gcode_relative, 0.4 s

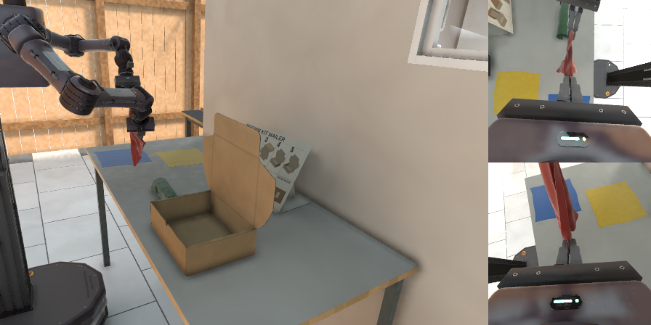R 456 -65 1018, 12 70 -70, 99 -15 1, 3. L 454 101 1136, 1 -50 -86, -100 -1 0, 2. Base. Camera 137 -1573 1461, 46 82 -34, 88 -47 6

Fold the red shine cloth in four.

T1 G91 G1 X-1.3 Y-26.2 Z25.8 A-12.1 B1.6 C4.6 S5.0
T2 G91 G1 X-0.4 Y6.1 Z-26.9 A4.9 B0.2 C0.1 S0.0
